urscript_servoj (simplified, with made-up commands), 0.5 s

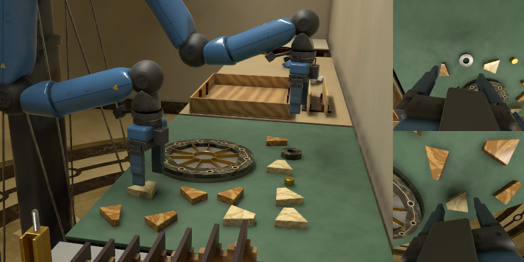R joints -12 -16 122 0 -106 17, 329 -163 54, 0 -1 -100, -8 -100 1, 72. L joints 4 28 85 0 -113 -4, 587 249 146, 0 0 -100, 0 -100 0, 94. Torso joints 680. Base. Camera 807 -1057 487, -36 88 -31, 93 38 1
right: servoj([-0.2146, -0.2711, 2.1224, -0.0083, -1.8506, 0.2899])
right: rq_move(60)
left: servoj([0.0660, 0.4850, 1.4839, -0.0002, -1.9695, -0.0661])
left: rq_move(0)
set_torso([0.680])
set_base([0.000, 0.000, 0.0000])

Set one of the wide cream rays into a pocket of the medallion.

right: servoj([-0.2521, -0.3032, 2.1320, -0.0034, -1.8291, 0.3344])
